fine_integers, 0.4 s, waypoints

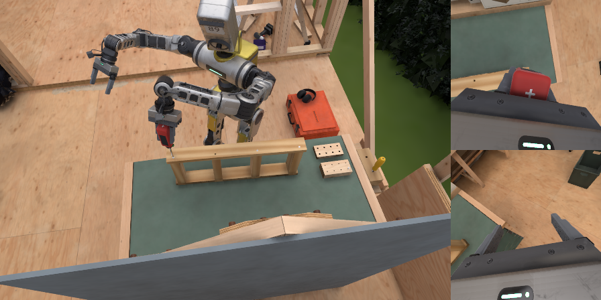R 480 -399 342, 72 0 -69, 0 -100 0, 100. L 537 97 409, 40 14 -91, 35 -94 1, 42. Base. Camera 865 677 1317, -39 -34 -85, -60 80 -4
47999,-39940,34184,28886,5,12323,9977,53679,9699,40893,-29507,-5364,-6586,4176,0,0,0

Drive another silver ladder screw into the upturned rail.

48307,-39887,34039,28933,76,12275,9977,54178,9623,38799,-29699,-4914,-6143,2030,-1,-1,-5
